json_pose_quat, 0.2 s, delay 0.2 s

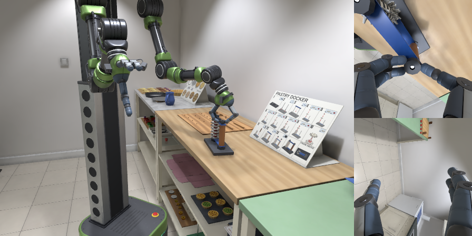R 533 -537 375, 74 -50 -45, 37 -25 89, 126, tips 0 -75 146, 12 74 147, -12 74 147. L 616 30 150, 0 0 -100, 100 -6 0, 24, tips 0 21 129, 12 -19 131, -12 -20 131. Base. Camera 966 -1069 482, -46 85 -26, 88 48 1
{"right": {"position": [0.533, -0.537, 0.375], "rotation": [0.463, 0.754, 0.398, 0.243], "gripper": 0.126, "thumb": [0.000, -0.075, 0.146], "index": [0.012, 0.074, 0.147], "middle": [-0.012, 0.074, 0.147]}, "left": {"position": [0.616, 0.030, 0.150], "rotation": [0.000, 0.727, 0.686, -0.003], "gripper": 0.024, "thumb": [0.000, 0.021, 0.129], "index": [0.012, -0.019, 0.131], "middle": [-0.012, -0.020, 0.131]}, "base": [0.000, 0.000, 0.000]}

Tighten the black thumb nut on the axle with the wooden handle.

{"left": {"position": [0.616, 0.029, 0.149], "rotation": [0.001, 0.336, 0.942, 0.000], "gripper": 0.028, "thumb": [0.000, 0.024, 0.129], "index": [0.012, -0.022, 0.130], "middle": [-0.012, -0.023, 0.131]}}
